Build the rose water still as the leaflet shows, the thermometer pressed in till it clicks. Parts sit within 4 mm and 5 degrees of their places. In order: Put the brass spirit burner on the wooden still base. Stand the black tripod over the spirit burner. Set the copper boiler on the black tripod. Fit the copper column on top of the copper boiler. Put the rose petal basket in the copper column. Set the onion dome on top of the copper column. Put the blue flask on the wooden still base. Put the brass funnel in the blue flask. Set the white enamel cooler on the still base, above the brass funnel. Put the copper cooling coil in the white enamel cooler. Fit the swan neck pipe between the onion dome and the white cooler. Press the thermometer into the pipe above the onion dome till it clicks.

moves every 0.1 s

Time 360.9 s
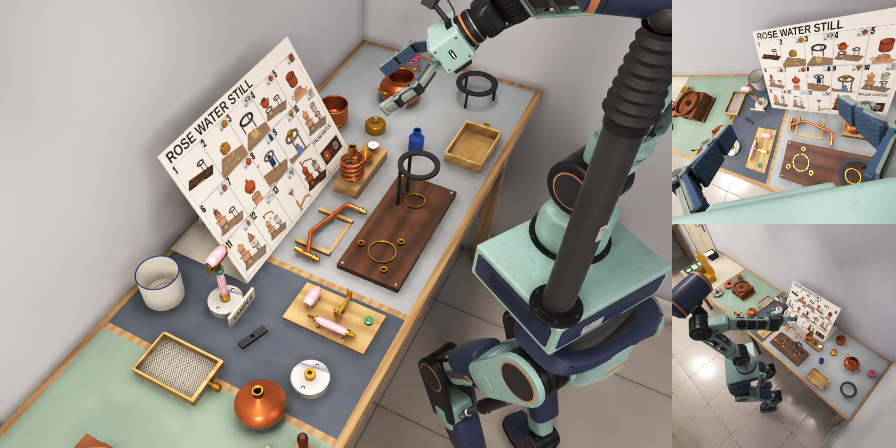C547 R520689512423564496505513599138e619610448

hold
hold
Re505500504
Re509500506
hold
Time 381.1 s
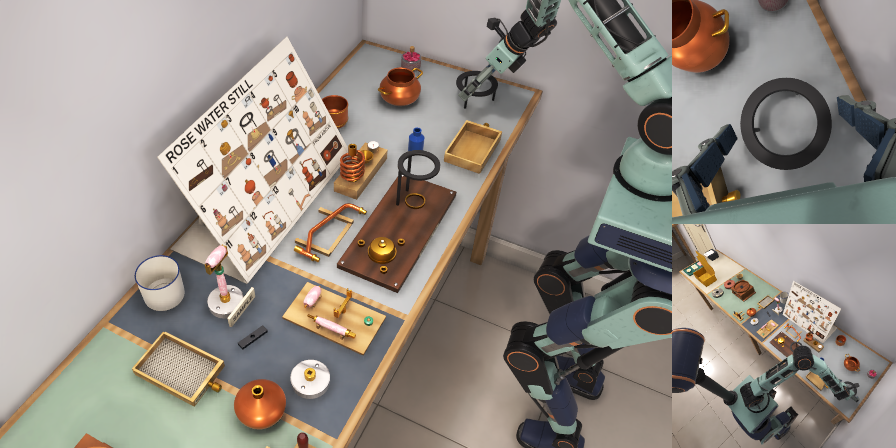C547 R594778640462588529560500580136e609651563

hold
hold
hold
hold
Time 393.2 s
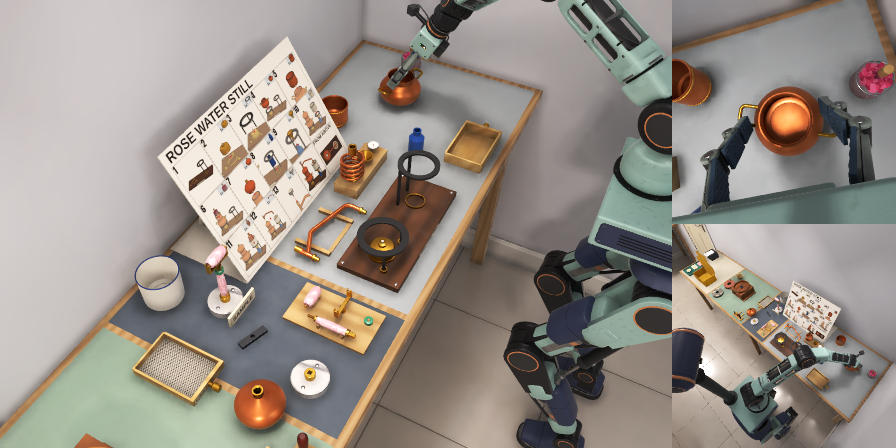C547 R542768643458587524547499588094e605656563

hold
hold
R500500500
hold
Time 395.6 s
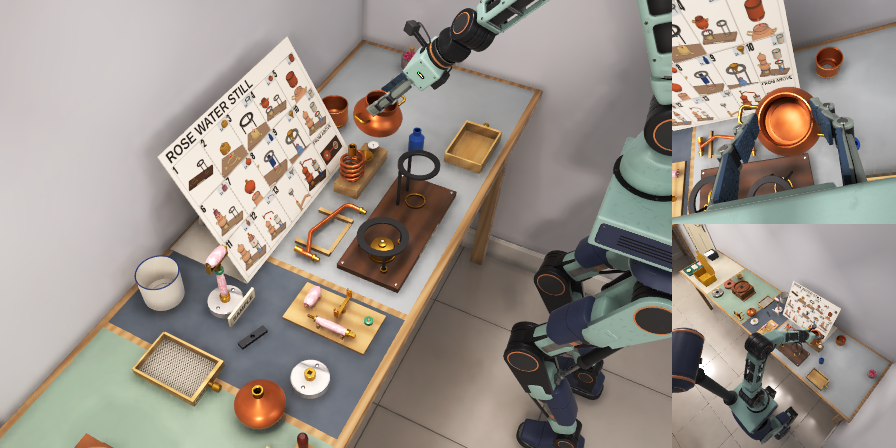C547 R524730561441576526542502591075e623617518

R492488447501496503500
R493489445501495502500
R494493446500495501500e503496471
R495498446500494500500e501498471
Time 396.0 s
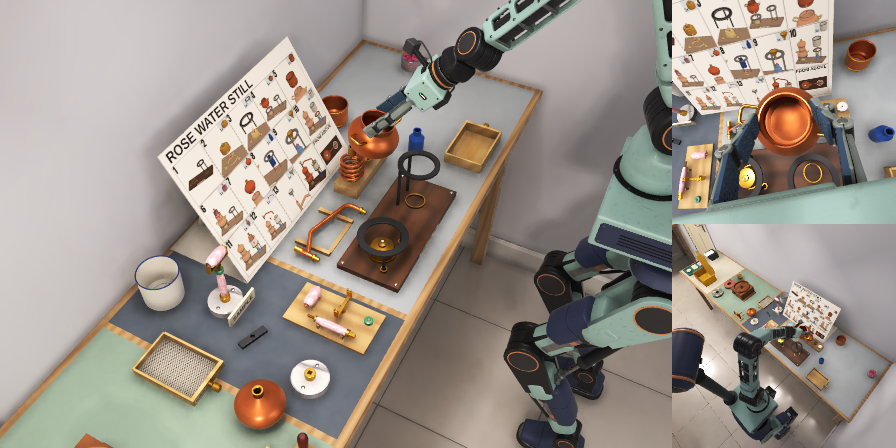C547 R521727541438575523537502593075e625614508

R497504445501493498500
R500509448500493497500
R501513454499493496500e495503484
R502516461499493495500e492503498
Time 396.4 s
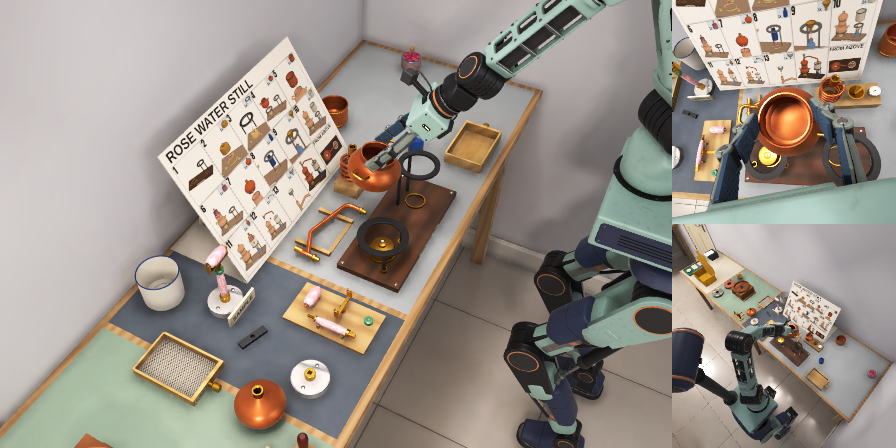C547 R521732518439578516527501596075e624615497

R503518464499493494500
R504522461499493492500
R505524459498493490500
R504522465498494491500
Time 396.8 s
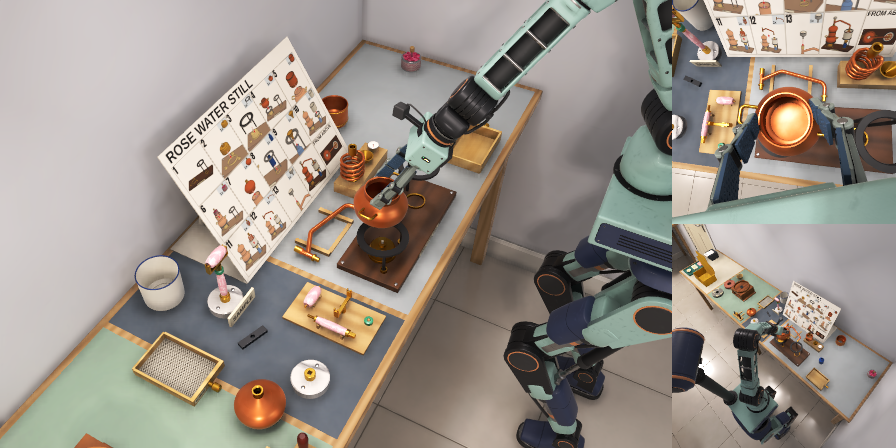C547 R522742501449585510517499598075e618617502

R503517475498495494500
R502513485
R501509494500499499500
hold
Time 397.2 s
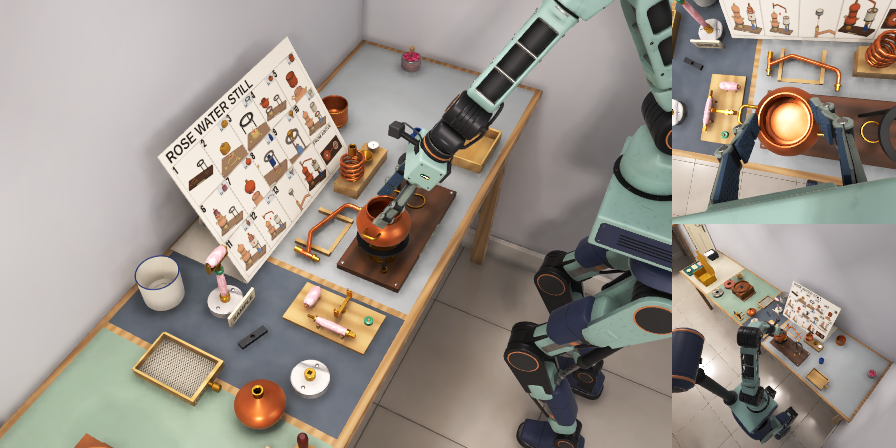C547 R523747496452587507514499599075e613620502

hold
hold
R500500500
R500501500
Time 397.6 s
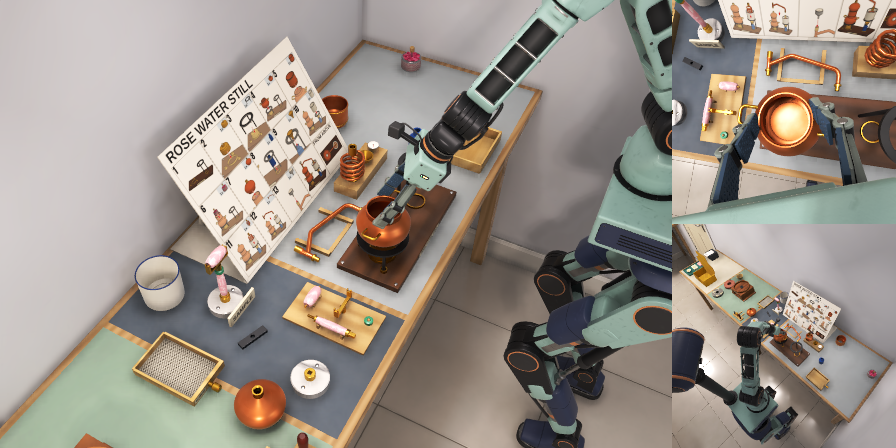C547 R523747496452587507514499599075e612620502

R501502500
R501502501
R501503501
R501504501
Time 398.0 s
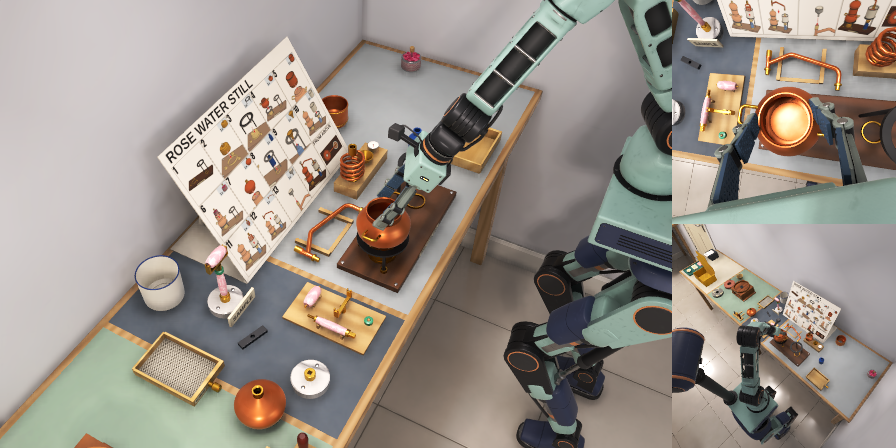C547 R523749496452587507514499599075e611620502

R501504501
R500504500
R500504500500500499500
R501504500
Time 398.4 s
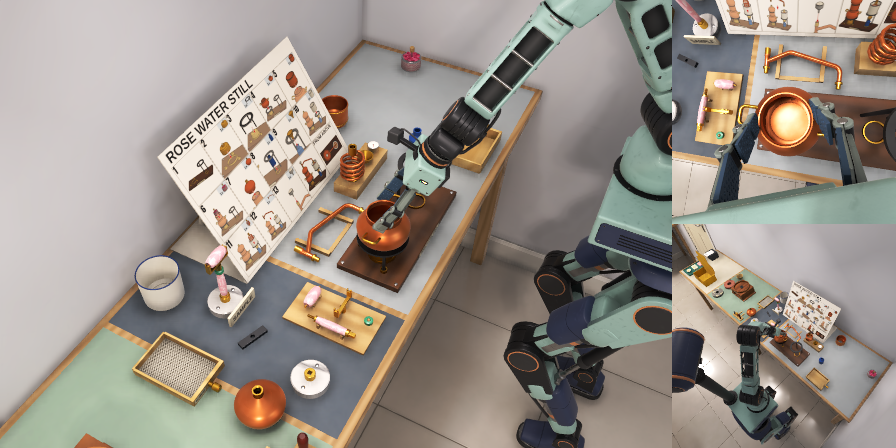C547 R523751496452588507514499599075e610621501

R501503501
R500502500
R500501500
hold
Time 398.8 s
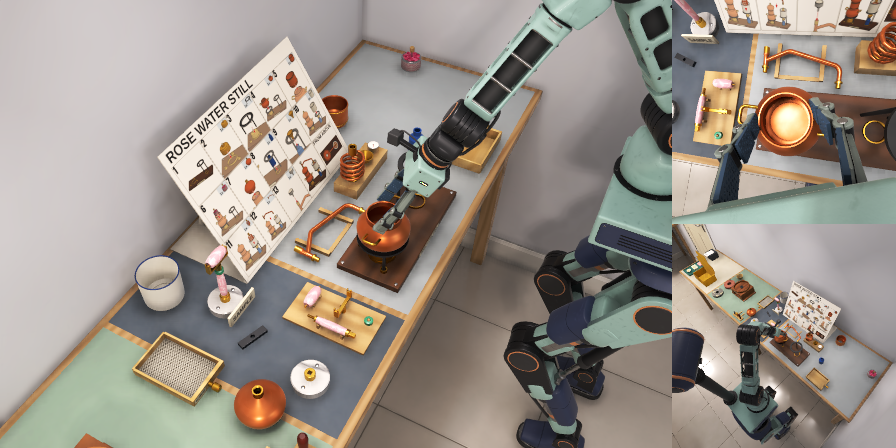C547 R523752496453588508514499599075e609622500

R501501500
hold
hold
R500499500500500500500
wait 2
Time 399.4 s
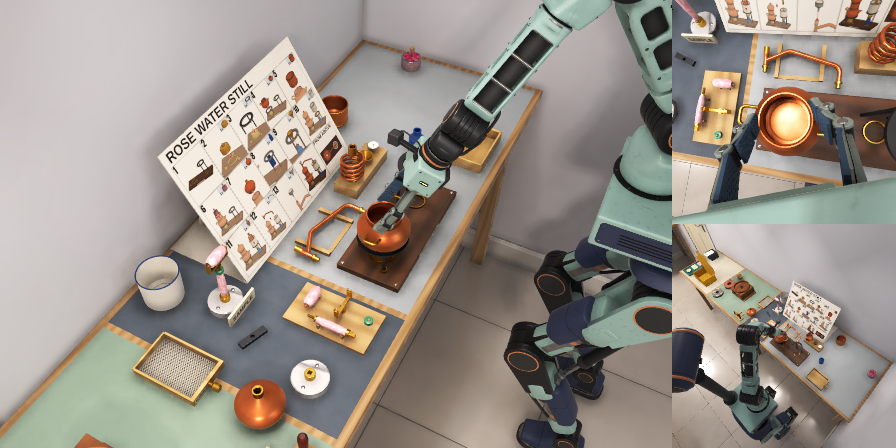C547 R523752496453588508514499599075e609622500

hold
R500500500500500500525
hold
hold
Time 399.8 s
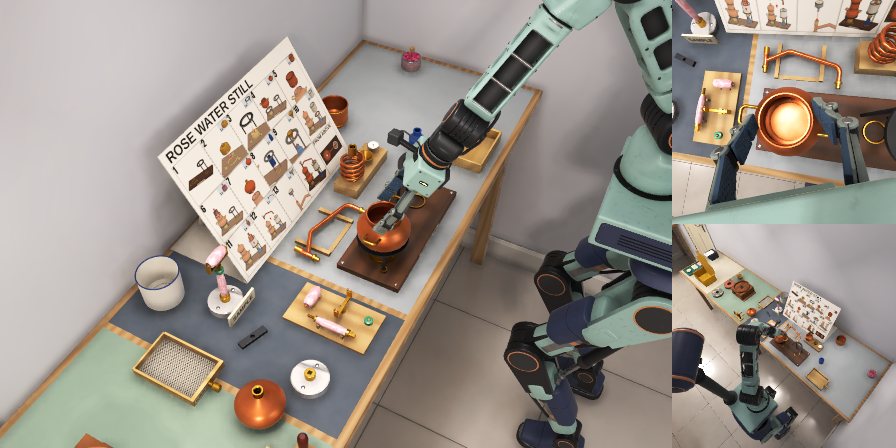C547 R523752496453588508514499599088e609622500

hold
hold
hold
R500499500
R502496500
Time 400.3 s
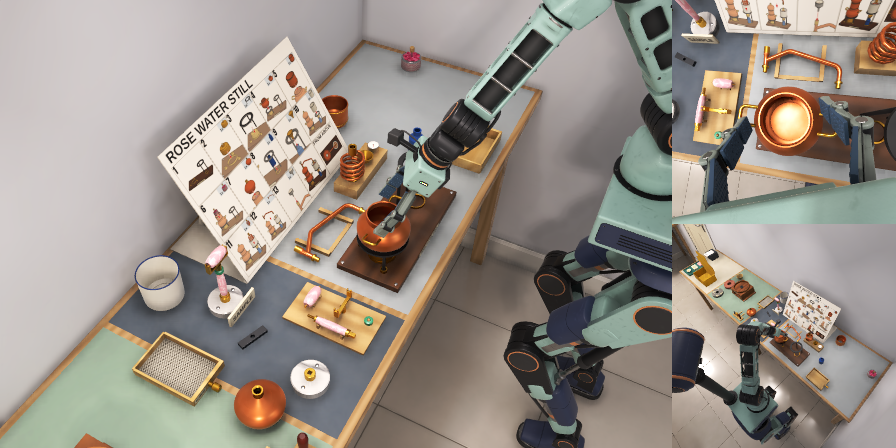C547 R523752496453588508514499599101e609622500

R504491500
R504488503
R504487509500501501500
R504488521500502502500
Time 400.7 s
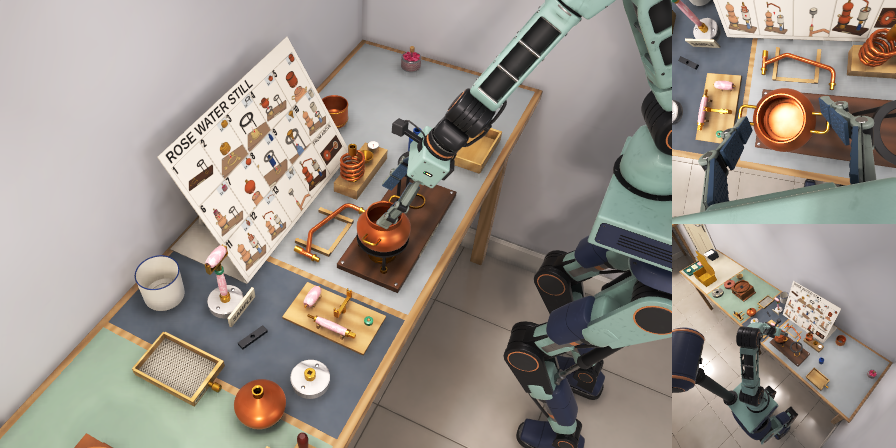C547 R525747498452587508514499599101e614619503

R505489534500503503500
R504491546500503503500
R504491553501503504500
R505493556501503504500
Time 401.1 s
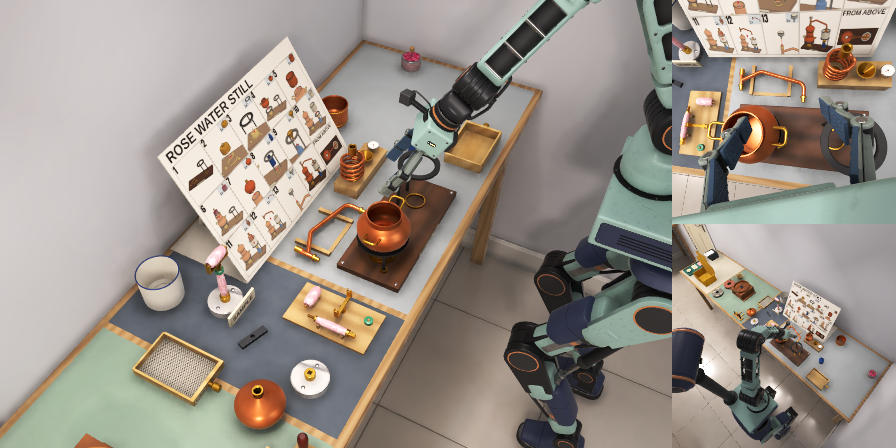C547 R527743519447584511519499598101e619617507

R505494557501504504500
R504497557501504504500
R502498557502503504500
R500501557502503503500
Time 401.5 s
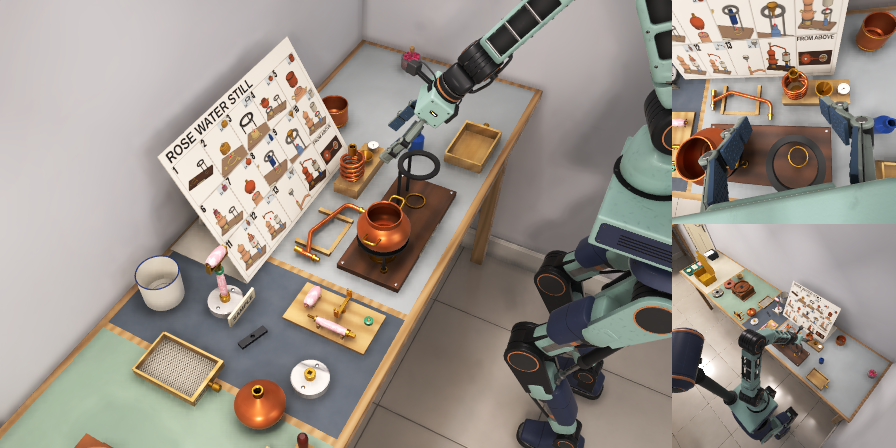C547 R529742540444582514523499597101e619617510

R498503557501504503500
R494508556
R490511555501503501500
R485515553500503500500e476520525
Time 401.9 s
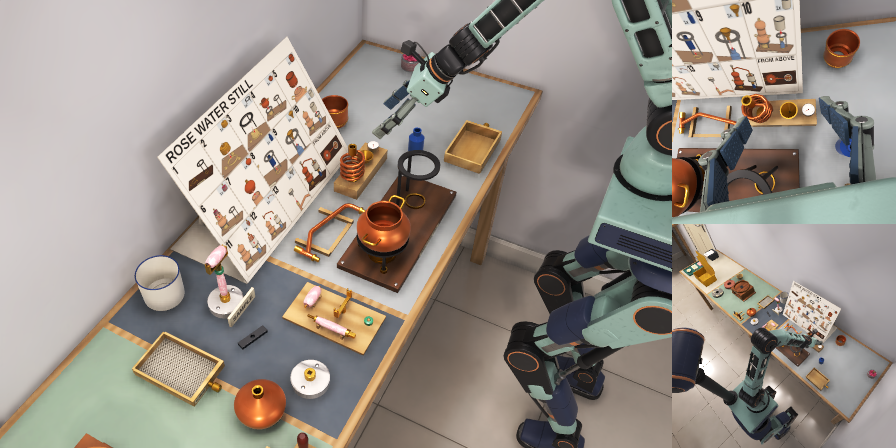C547 R526746568442580517528499596101e612622520

R481516549500502499500e474524524
R478517549500502498500e472527521
R475516548499502498500e469531516
R474516547499502498500
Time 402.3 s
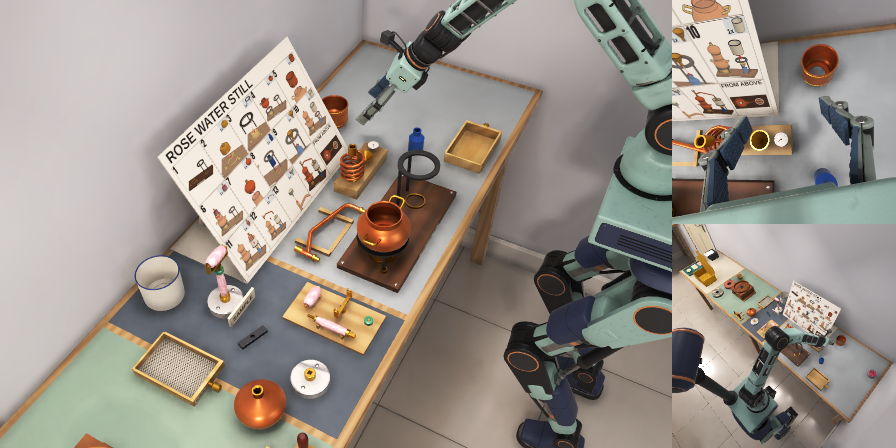C547 R517753589446582517530500595101e600634529

R473516546500503498500
R473515545500503498500
R473514543500502498500
R477513537500502499500
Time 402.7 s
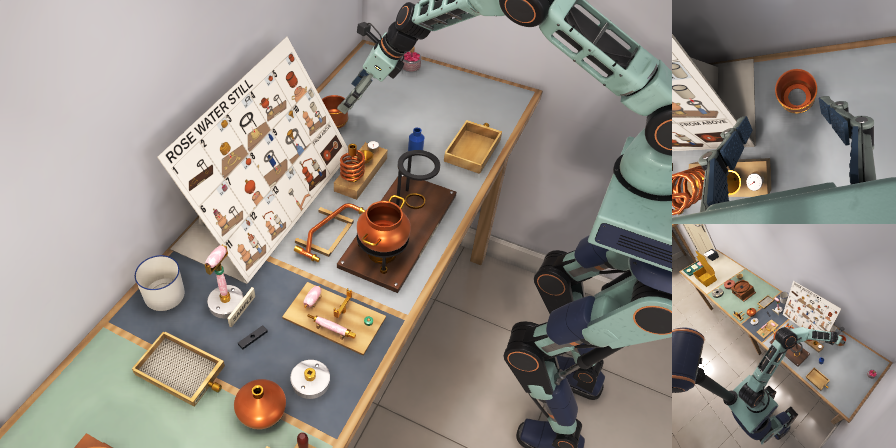C547 R506760608450585518534500594101e587652535

R482511528500502500500
R488509517
R492507507
R495503502
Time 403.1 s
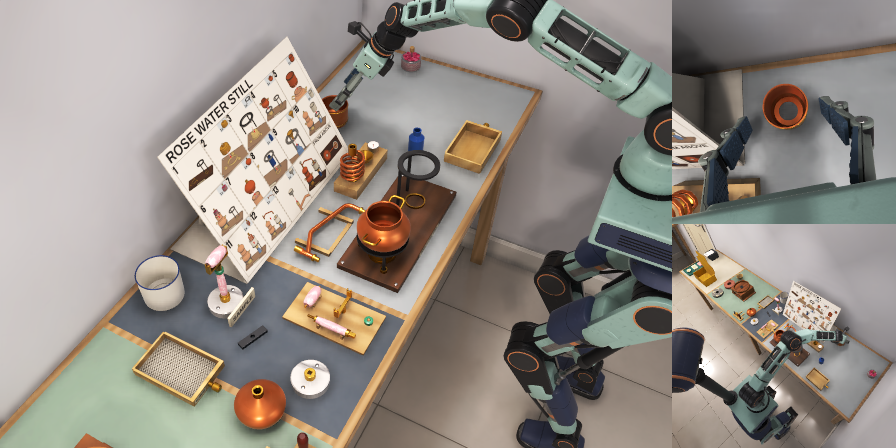C547 R502764615450585518535500594101e583663540

R498501500
R499500499500500500500
hold
hold
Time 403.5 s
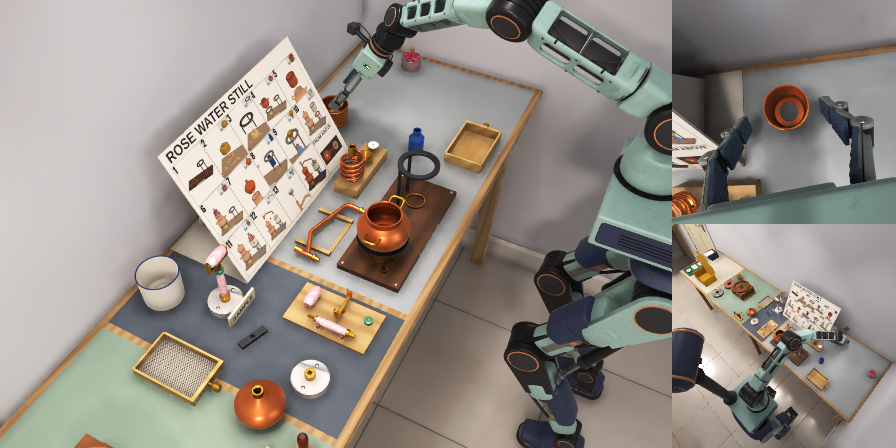C547 R502764615450585518535500594101e583663540

R498505501
R496510503
R493518504
R491523504
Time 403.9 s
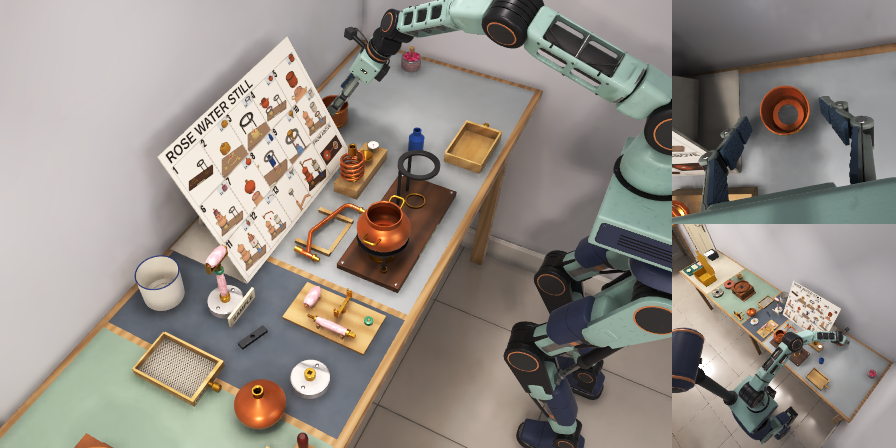C547 R500768616450585518535500594101e582668542

R491524503
R492520503
R494514502
R496509501
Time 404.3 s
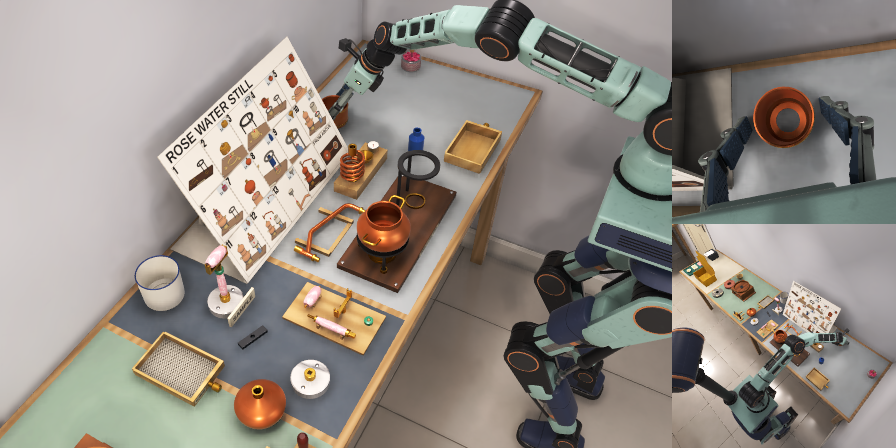C547 R496777617450585518535500594101e580677544

hold
R500501501
hold
R500500500
R500500500500500500465
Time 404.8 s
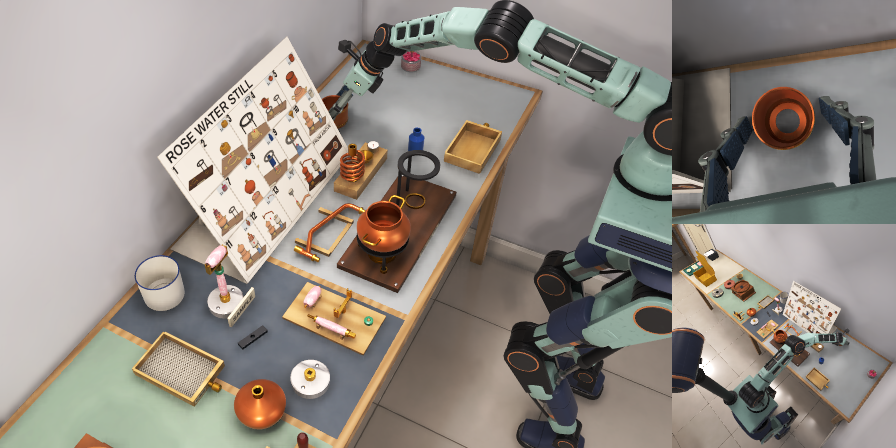C547 R496778618450585518535500594101e580678544

R500500500
R500500500
hold
hold
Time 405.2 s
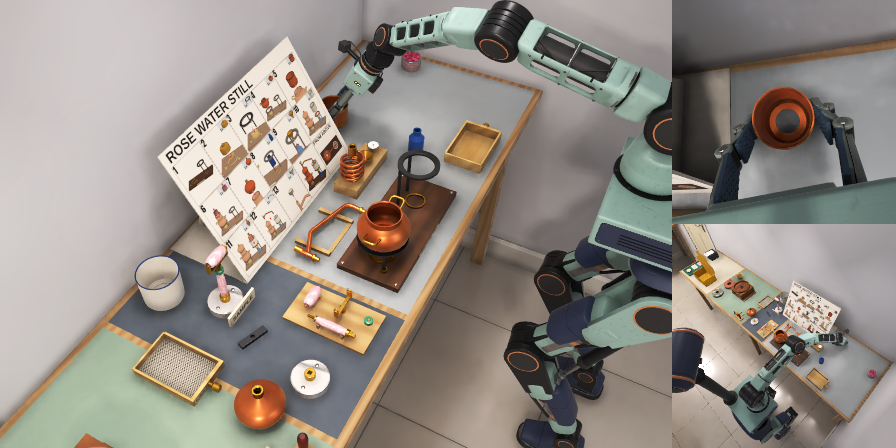C547 R496778618450585518535500594076e580678544

hold
R500499500
R500495500
R501490499
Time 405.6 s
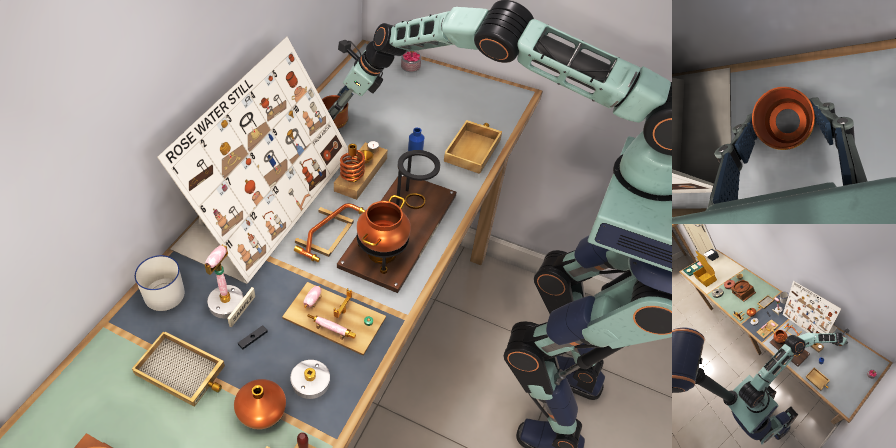C547 R496778617450585518535500594075e580677544

R504485495
R510483489500499500500
R516477481500498500500
R521472475500497500500
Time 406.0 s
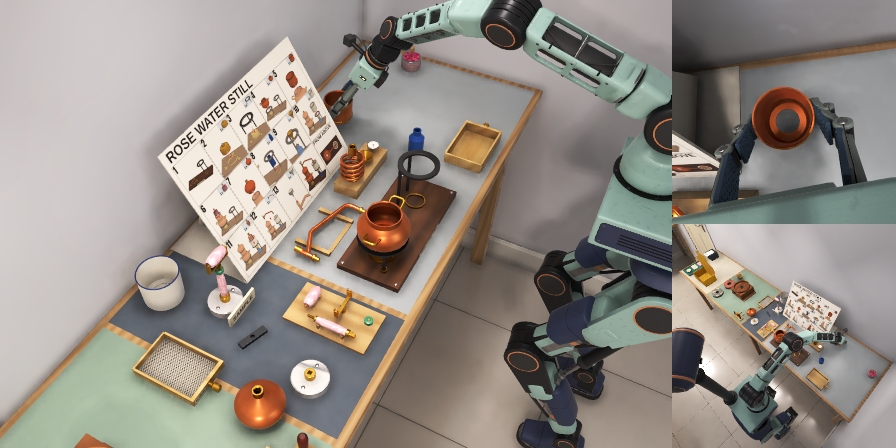C547 R500770613450585518534500594075e582666541

R523468468500496500500
R523467465500495499500e516455477
R521466464500494499500
R518465460499492499500
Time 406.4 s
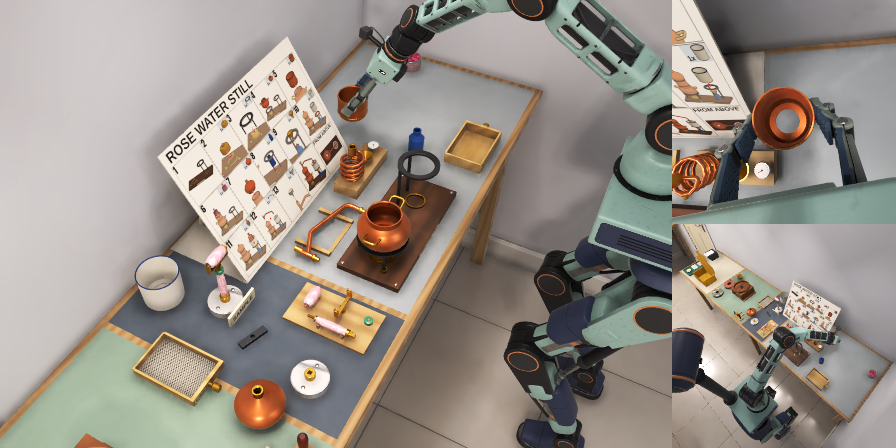C547 R510757598448584515527499596075e590646532

R514467458499491499500
R510470456499490499500
R506474452500489500500
R504478451500488500500
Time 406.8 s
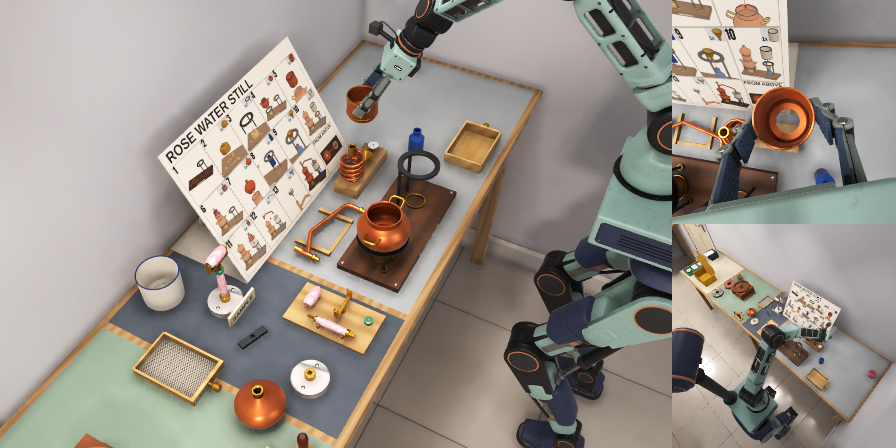C547 R514744579447584507513499599075e599632523

R503483449499488499500
R502486447499489499500
R502489445500489500500
R503492445500490500500
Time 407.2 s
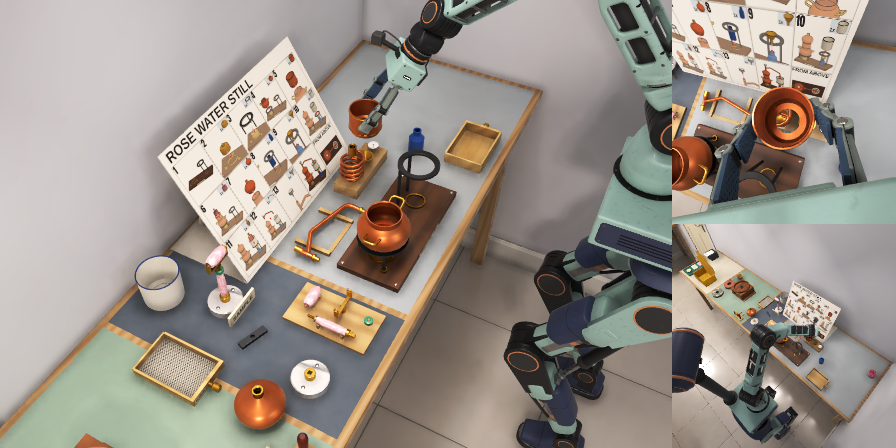C547 R515738556447585499496499600075e607624515

R504495446499491500500
R504497447499491500500
R506498447500491500500
R507499446500492500500
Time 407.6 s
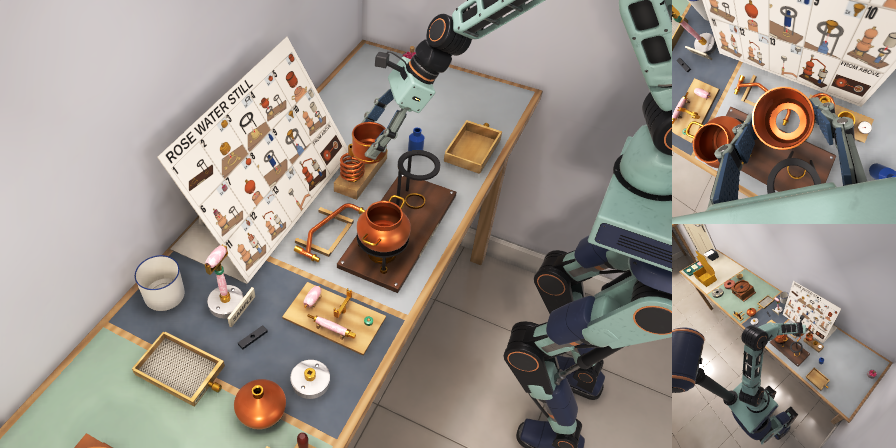C547 R517736536447585492484499599075e613620508

R508499446499492500500
R509501446499492499500
R510502448499493499500
R510503451499494500500
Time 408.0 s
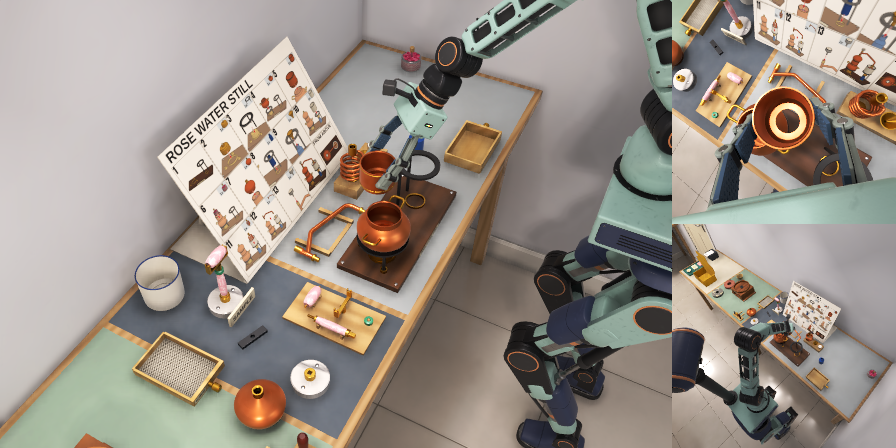C547 R521737509449585485472500596075e617617503

R508503462500495500500
R507505472500496500500
R504506484
R502506493
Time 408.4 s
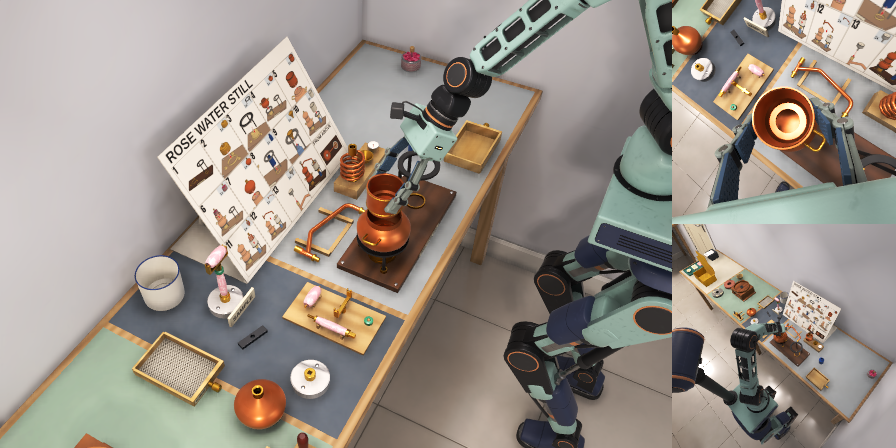C547 R523739497450585483467500594075e619617500

hold
R500501501
hold
hold
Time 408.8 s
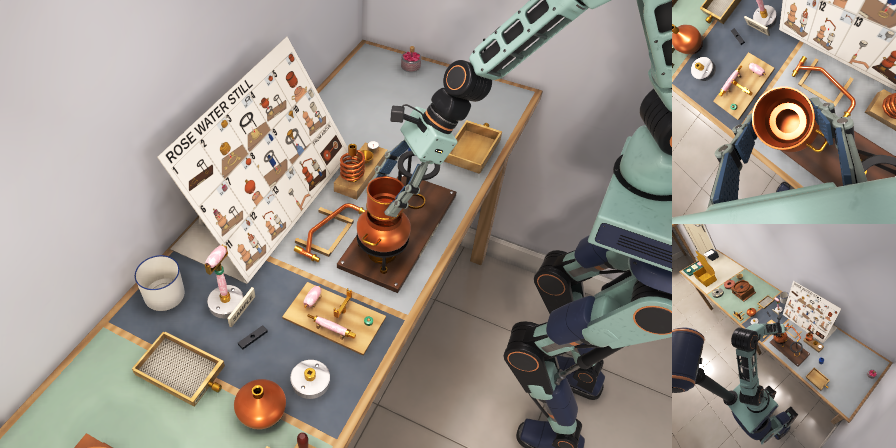C547 R523740496450585482467500594075e618617501

hold
R500501500
R500503500
R499504500500499500500
R499504499
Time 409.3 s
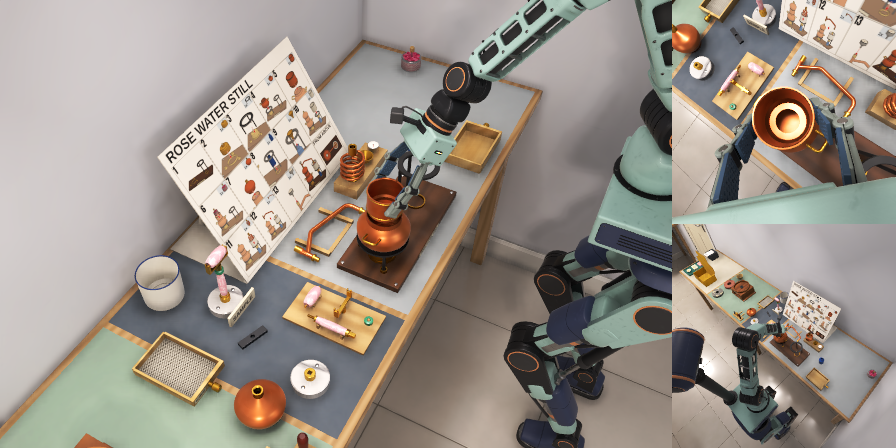C547 R523741497450585482467500594075e617617501

R500504499
R500504500
R500504500
R500505500
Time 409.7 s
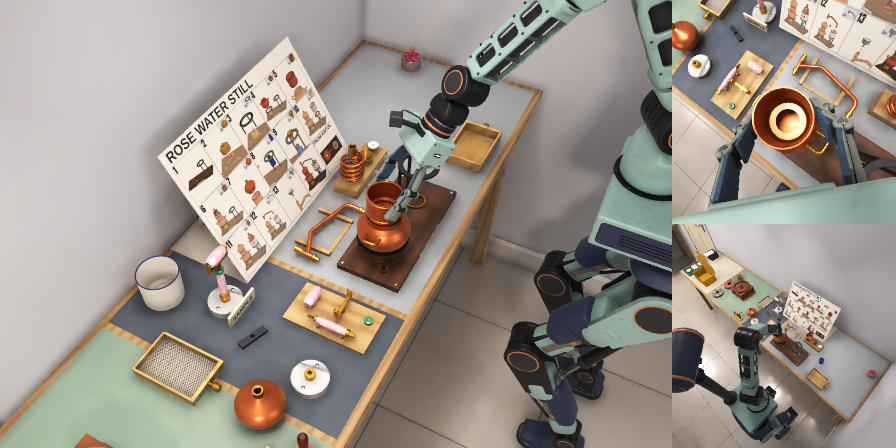C547 R523743496450585482466500594075e615618502

R501505500
R501504500
R500503500
R500502500
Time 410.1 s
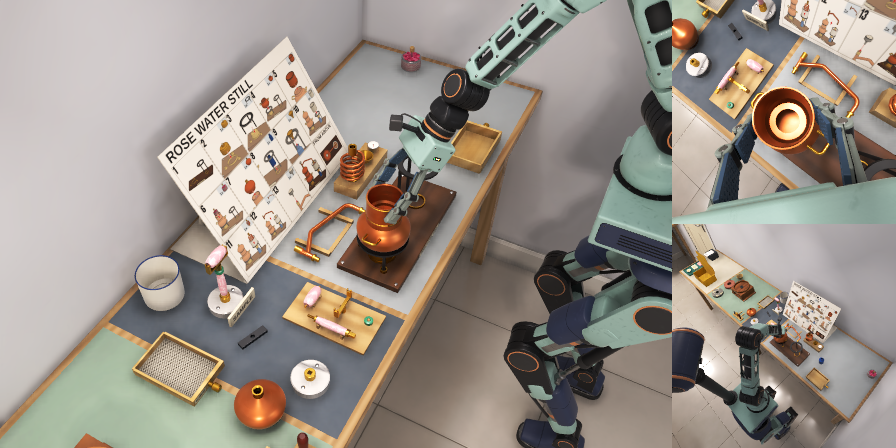C547 R523745496450585482466500594075e614619503

R500501500
hold
hold
R500500500
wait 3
R500500500500500500520
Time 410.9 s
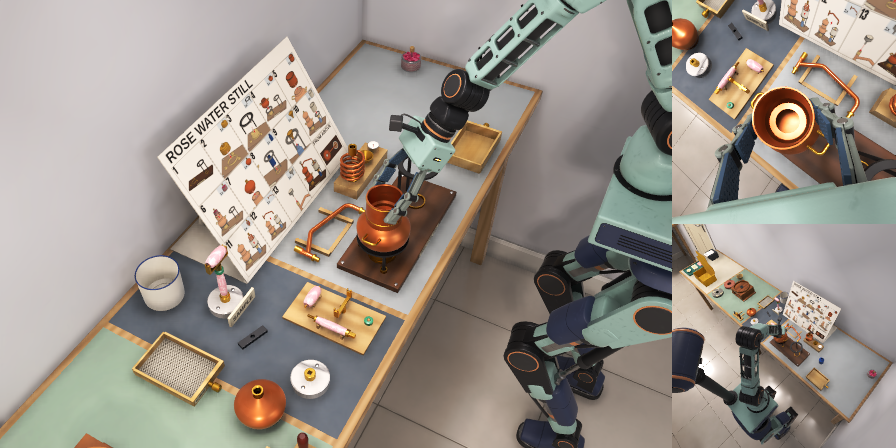C547 R523745496450585482466500594075e614619503

hold
hold
hold
hold
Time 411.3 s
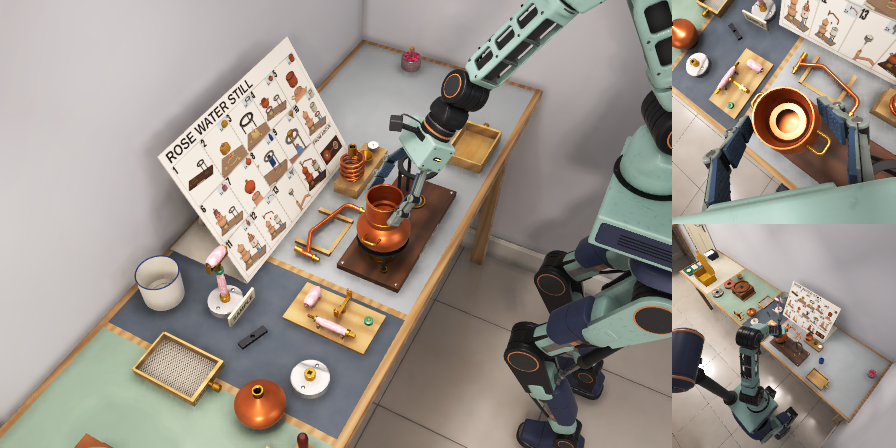C547 R523745496450585482466500594096e614619503

hold
R501498500
R503494501
R505489502
R506484503
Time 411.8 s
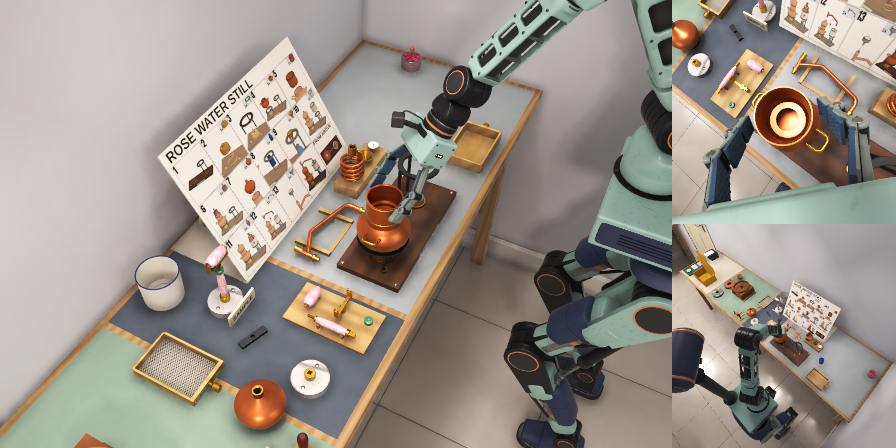C547 R524743497450585482466500594096e616618502

R508480508500501500500
R510480516500502500500
R511483527500504500500
R512488539500506500500
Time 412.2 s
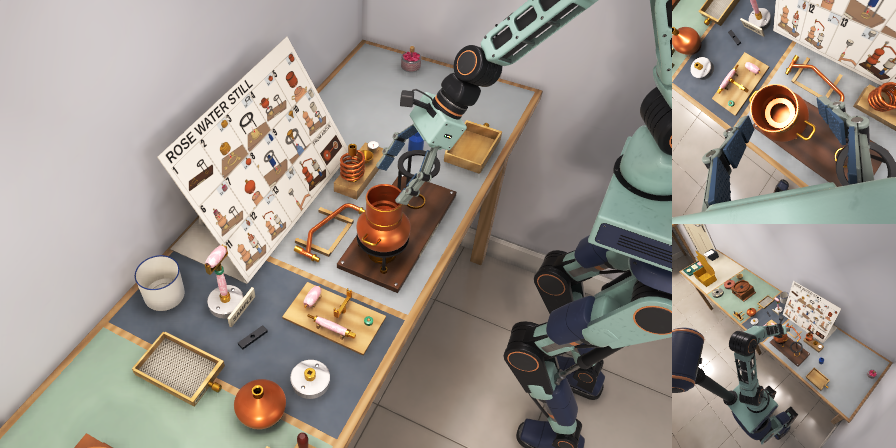C547 R528735504449585484469500595096e625614502

R512493549500508500500
R512497554500509500500
R512500555501510500500
R512502556501510500500
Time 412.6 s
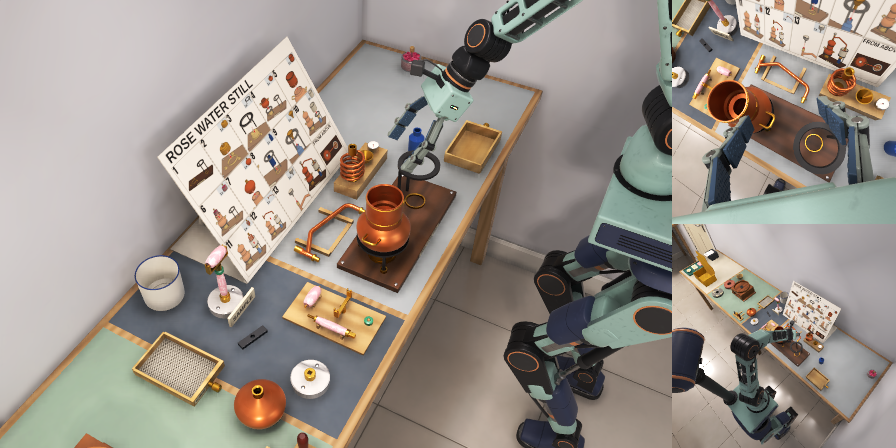C547 R534733525447584491482500598096e628613507

R511504556500510500500
R510505555500510500500
R510506554501510500500
R510506555501510500500
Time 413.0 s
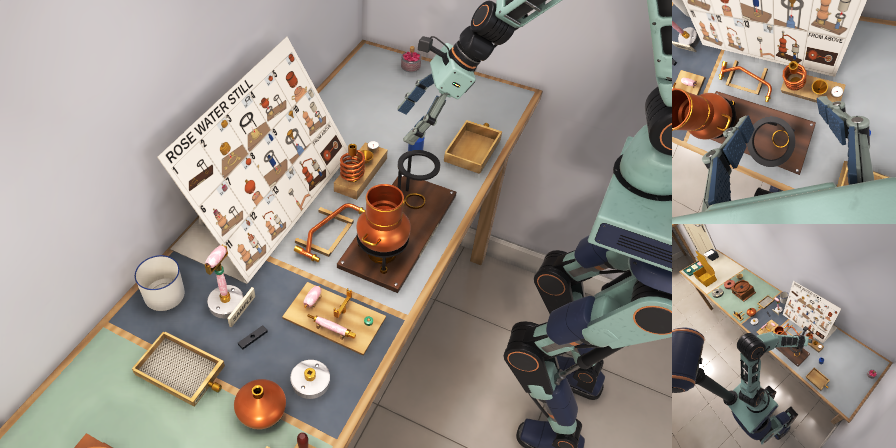C547 R538734546446584497494500600096e626614513

R510507556501511500500
R510508555501511501500
R509508554501511501500
R508509554500512500500
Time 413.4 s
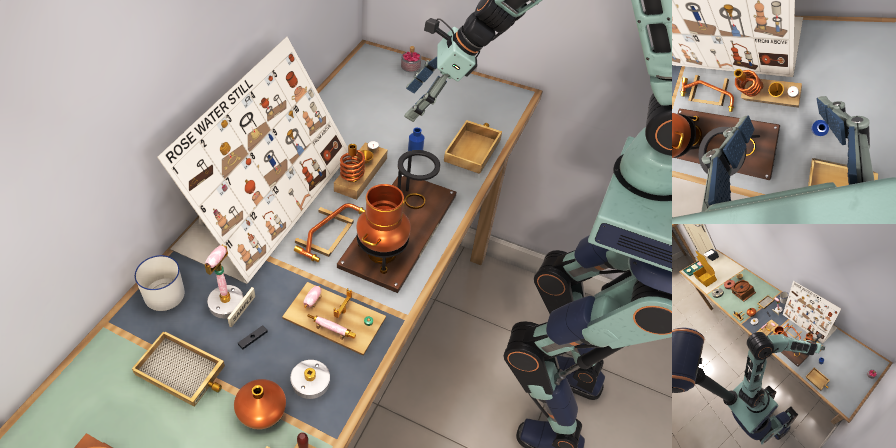C547 R543738573446584507513499599096e621618521

R508510554500513500500e483512516
R507510555501516501500e483513515
R506509555501517501500
R506509555501516501500
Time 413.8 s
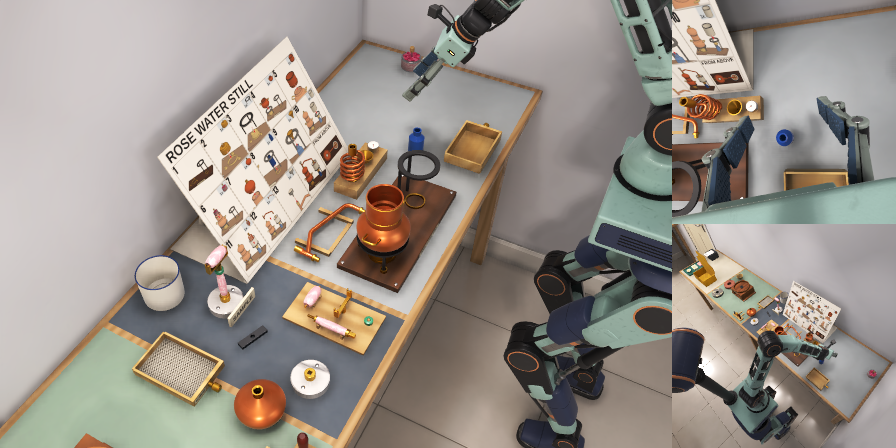C547 R546742597448584519534500594096e613624528

R507509555501514501500
R507509554501513501500
R506509555501512500500
R506510554501512500500
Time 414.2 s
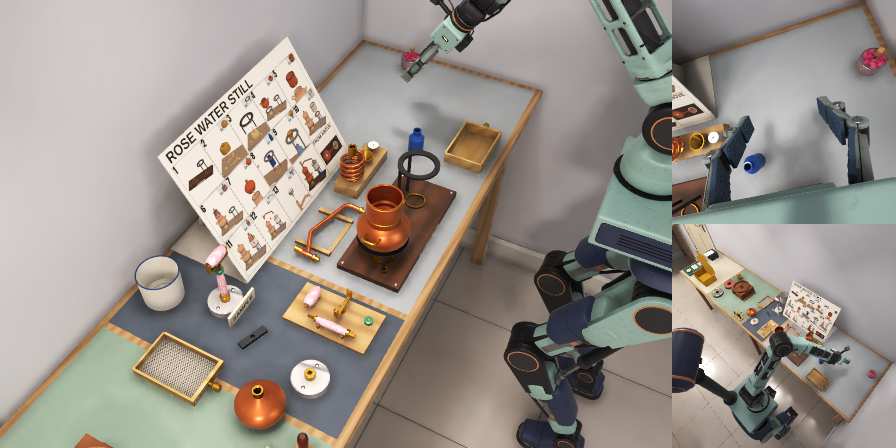C547 R550746621453583529552500586096e607632538

R507510555501512501500
R508510555501511501500
R507510553501510501500
R506511555501511501500
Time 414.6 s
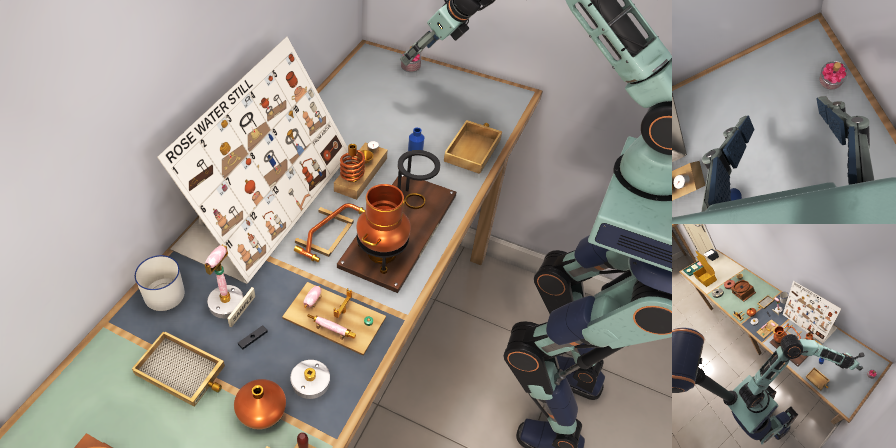C547 R553751644458583536565500576096e601644548

R506512554501511501500
R506511551501510500500
R505511547501509500500
R504510540501508501500
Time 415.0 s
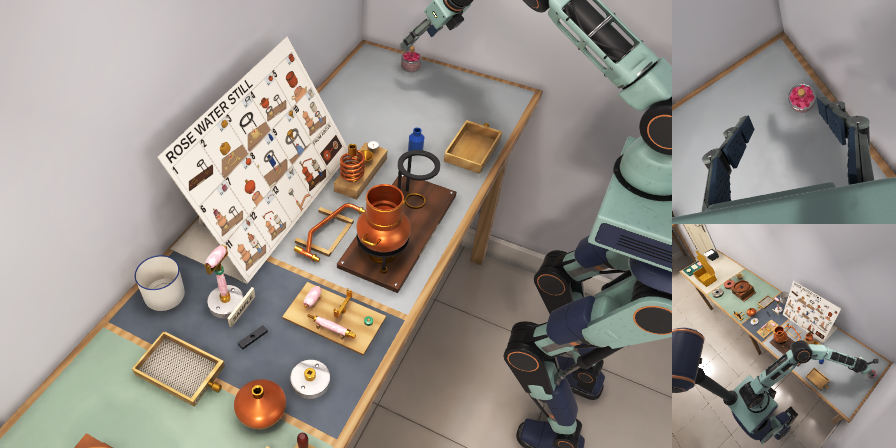C547 R556756667464583542576500565096e598660559

R502509528501505501500
R500506516501503501500
R499505507
R499503503
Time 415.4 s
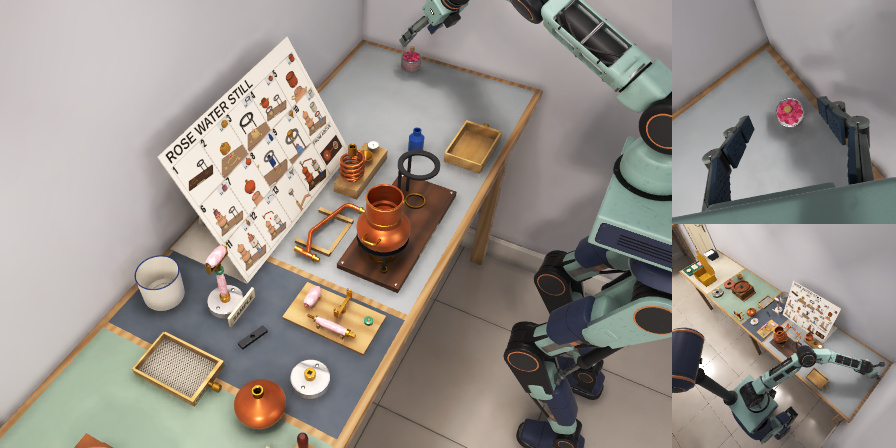C547 R557759675465582545579501561096e599668564

R499501500501500500500
hold
hold
hold
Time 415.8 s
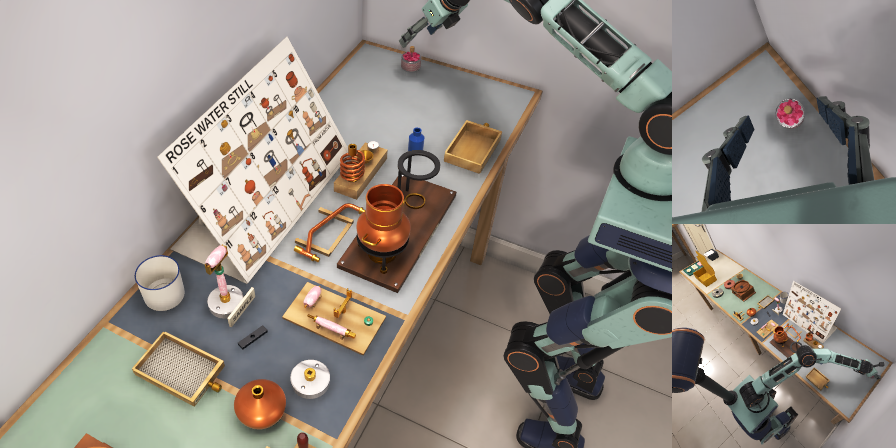C547 R556759675465582545579500561096e598668564

R500503502500500500460
R499508504500500500460
R498516507500500500460
R496521509500500500460
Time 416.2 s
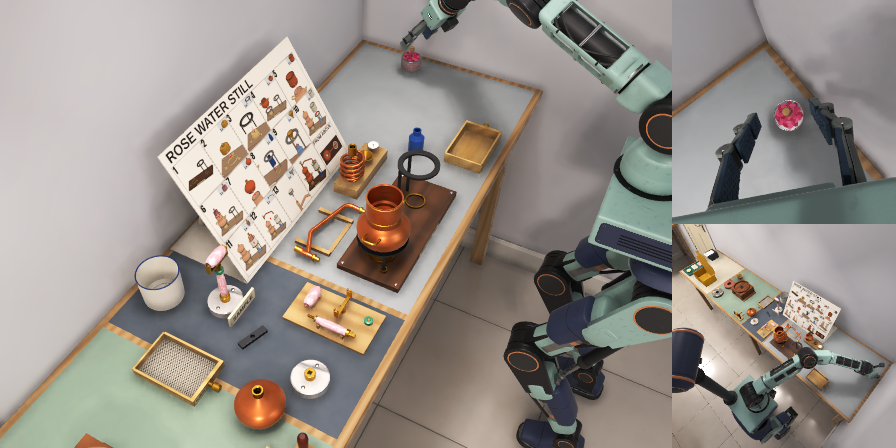C547 R556763677465582545579500561074e599672566

R496521509500500500460
R496517506
R496512504
R497508503
